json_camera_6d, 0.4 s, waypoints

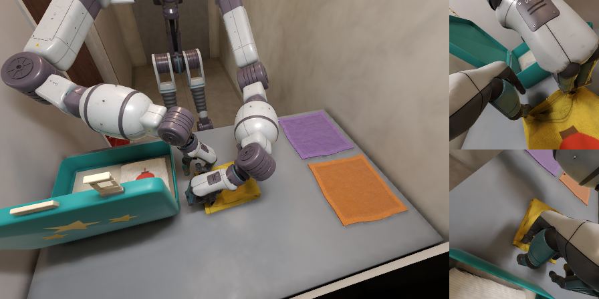R -110 83 760, -36 68 63, 90 7 43, 17, tips 21 32 153, 23 85 155, 8 54 93. L -79 171 690, -23 68 70, 94 -3 34, 17, tips 22 -32 153, 23 -85 154, 9 -54 93. Base. Camera 690, 2 -65 -76
{"right": {"position": [-0.110, 0.083, 0.760], "rotation": [-0.250, -0.725, 0.642, 0.899, 0.073, 0.432], "gripper": 0.017, "thumb": [0.021, 0.032, 0.153], "index": [0.023, 0.085, 0.155], "middle": [0.008, 0.054, 0.093]}, "left": {"position": [-0.079, 0.171, 0.690], "rotation": [-0.249, -0.735, 0.631, 0.940, -0.026, 0.340], "gripper": 0.017, "thumb": [0.022, -0.032, 0.153], "index": [0.023, -0.085, 0.154], "middle": [0.009, -0.054, 0.093]}, "base": [0.000, 0.000, 0.000]}

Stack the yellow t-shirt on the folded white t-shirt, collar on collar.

{"right": {"position": [-0.112, 0.083, 0.759], "rotation": [-0.250, -0.725, 0.642, 0.898, 0.074, 0.434], "gripper": 0.018, "thumb": [0.021, 0.030, 0.153], "index": [0.022, 0.085, 0.155], "middle": [0.009, 0.054, 0.092]}, "left": {"position": [-0.082, 0.172, 0.691], "rotation": [-0.249, -0.735, 0.630, 0.940, -0.026, 0.341], "gripper": 0.017, "thumb": [0.022, -0.031, 0.153], "index": [0.023, -0.085, 0.154], "middle": [0.009, -0.054, 0.093]}, "base": [0.000, 0.000, 0.000]}
